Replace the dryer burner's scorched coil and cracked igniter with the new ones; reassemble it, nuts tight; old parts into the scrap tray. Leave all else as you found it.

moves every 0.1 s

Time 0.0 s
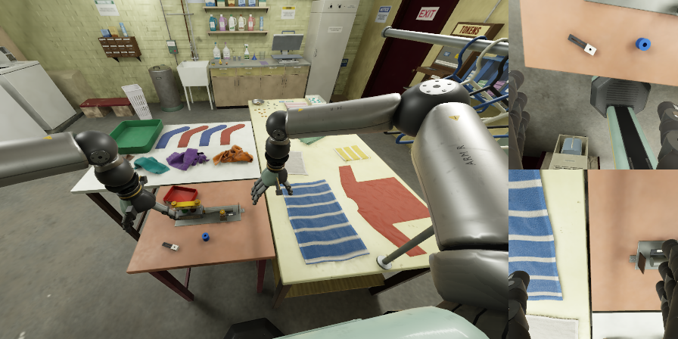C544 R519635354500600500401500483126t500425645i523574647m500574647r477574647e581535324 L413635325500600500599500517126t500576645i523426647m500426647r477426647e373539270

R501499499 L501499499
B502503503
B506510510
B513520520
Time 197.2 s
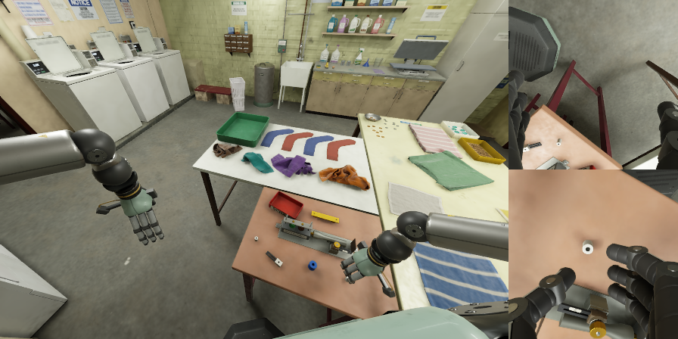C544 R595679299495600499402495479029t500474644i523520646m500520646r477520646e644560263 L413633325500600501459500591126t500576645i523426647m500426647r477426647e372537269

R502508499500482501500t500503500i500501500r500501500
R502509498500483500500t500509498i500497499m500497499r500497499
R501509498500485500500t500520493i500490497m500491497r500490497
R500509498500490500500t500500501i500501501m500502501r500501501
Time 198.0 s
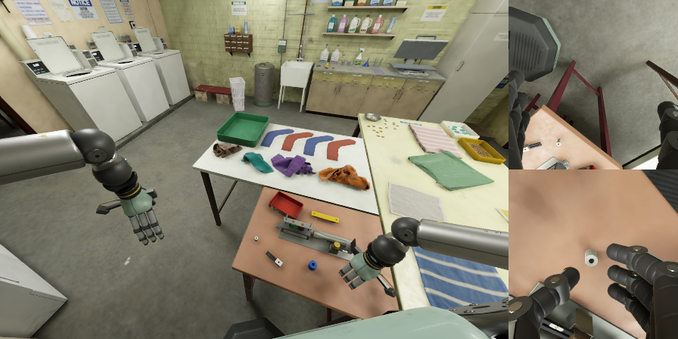C544 R596687299495600497411494455028t500477645i523522647m500522646r477522647e643567263 L413633325500600501459500591126t500576645i523426647m500426647r477426647e372537269

R500510499t500499500
hold
R500501498
hold
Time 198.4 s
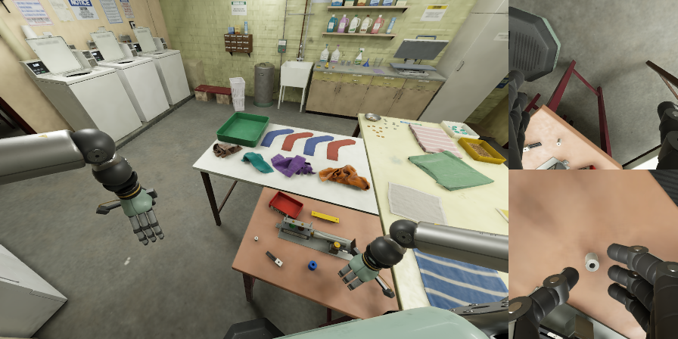C544 R596690299495600497411494455029t500476645i523523647m500522646r477522647e643569263 L413633325500600501458500591126t500576645i523426647m500426647r477426647e372537269

hold
R499505499
R499511500
R499514499
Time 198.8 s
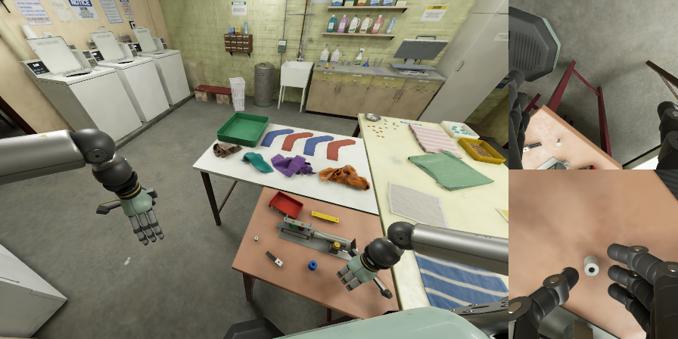C544 R595693299495600497411494455029t500476645i523523647m500522646r477522647e643572263 L413633325500600501459500591126t500576645i523426647m500426647r477426647e372537269

R500512499
R500507498
R500502499
hold
hold
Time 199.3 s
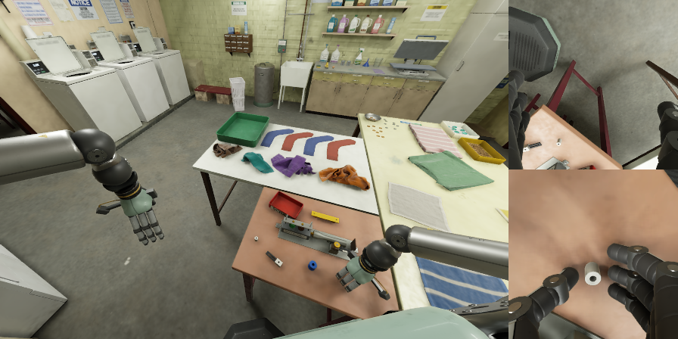C544 R596696299495600497411494455029t500476645i523523647m500522646r477522647e642575263 L413633325500600501459500591126t500576645i523426647m500426647r477426647e372537269

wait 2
Rt500504500i500496500m500497501r500496500
Rt500507500i500492500m500494501r500494500
Rt500505500i500493500m500491500
Rt500505500i500494500m500494500r500494500
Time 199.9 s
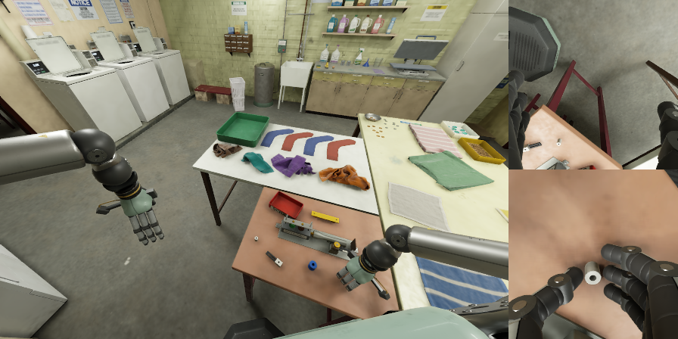C544 R596696299495600497411494455017t500481645i523516647m500516647r477517647e642574263 L413633325500600501458500591126t500576645i523426647m500426647r477426647e372537269

Rt500505500i500495500m500494500r500494500
Rt500501500i500499500m500499500r500499500
Rt500504498i500498499m500497499r500498499
Rt500505498i500498499m500496498r500498499
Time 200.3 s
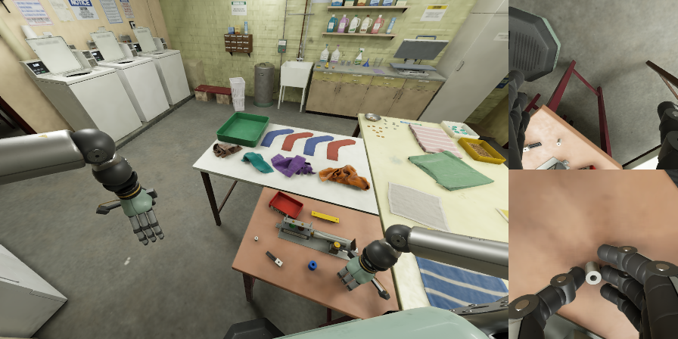C544 R596696299495600497411494455013t500484645i523513646m500514647r477513647e642574263 L413633325500600501459500591126t500576645i523426647m500426647r477426647e372537269

R500497499t500506498i500497499r500497499
R500493499
R499488499t500504499m500495499
R499486499m500494498
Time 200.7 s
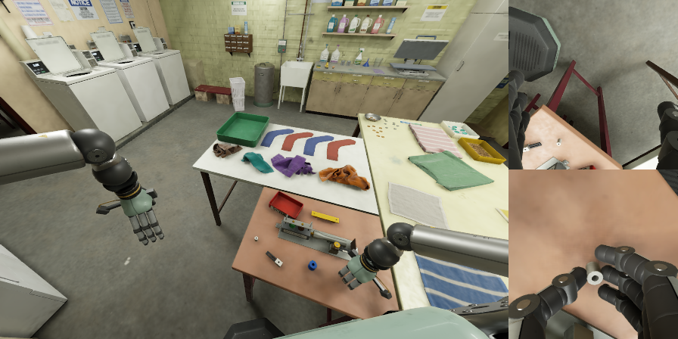C544 R595692299495600497411494455012t500486644i523511646m500515647r477511646e642572263 L413633325500600501458500591126t500576645i523426647m500426647r477426647e372537269

R499488499
Ri500499500
R500498498
hold
hold
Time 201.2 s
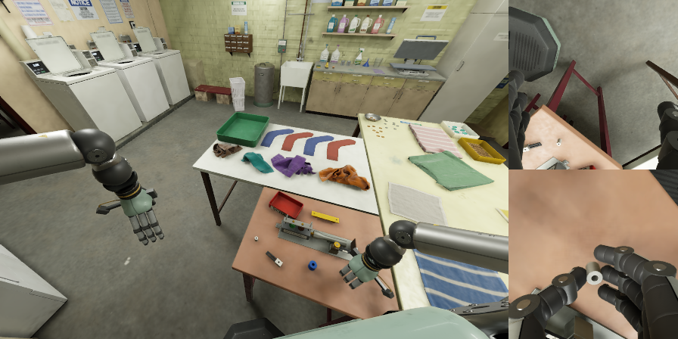C544 R596690299495600497411494455012t500485644i523510646m500514647r477511646e643570263 L413633325500600501459500591126t500576645i523426647m500426647r477426647e372537269

R489494507
R478488516
R468482523
R462480527e487531520
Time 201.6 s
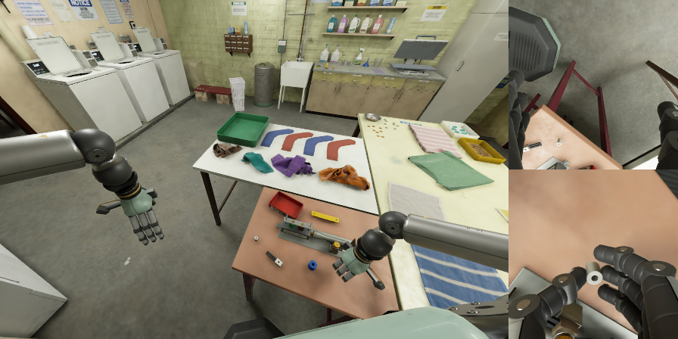C544 R587686305495600497411494455012t500485644i523510646m500514647r477511646e641577266 L413633326500600501458500591126t500576645i523426647m500426647r477426647e372537270

R459478529e481533527
R459478529500500500500e477528534
R460479528e475518540
R460479529e473508545
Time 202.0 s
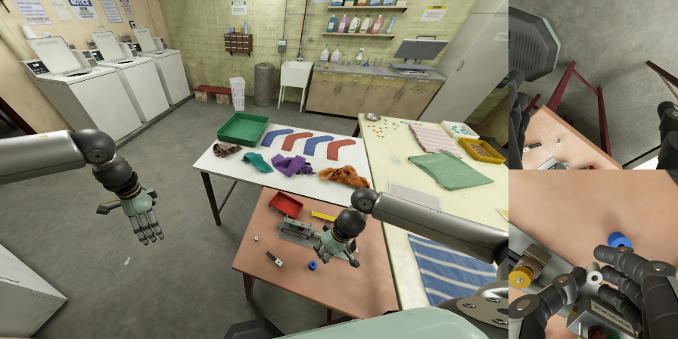C544 R570677317494600497411494455012t500485644i523510646m500514647r477511646e632588279 L413634325500600500459500591126t500576645i523426647m500426647r477426647e372537269

R460479529e472499547
R461479529e471490548
R461479528e469483547
R461479528e467480544
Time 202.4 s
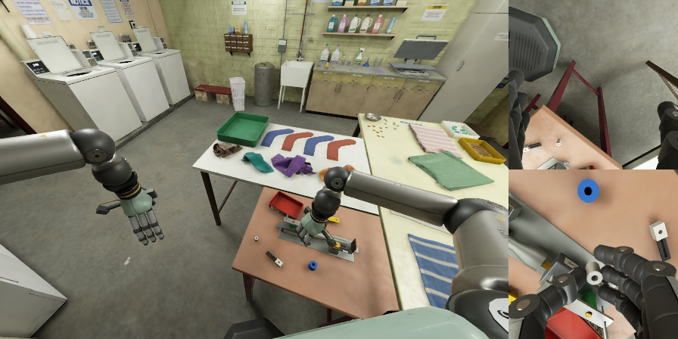C544 R553668330495600497411494455012t500485644i523510646m500514647r477511646e620584299 L413633325500600500459500591126t500576645i523426647m500426647r477426647e372537269

R458482530e462480543
R457488531e460479539
R456493531e456478536
R458498530e453479532
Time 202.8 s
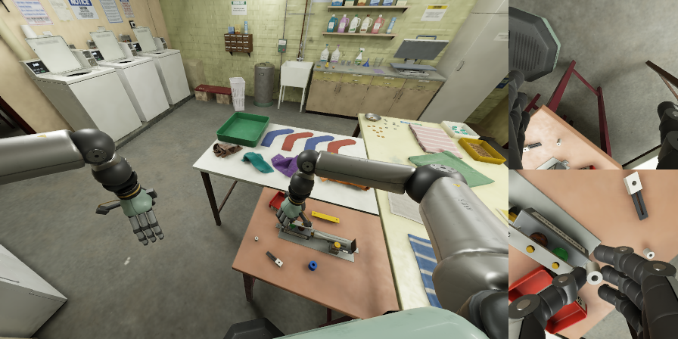C544 R535663343495600497411494455012t500485644i523510646m500514647r477511646e603575316 L414633325500600501459500591126t500576645i523426647m500426647r477426647e372537269

R460509528e451481528
R465520525e454495520
R472532521e459512512
R478541516
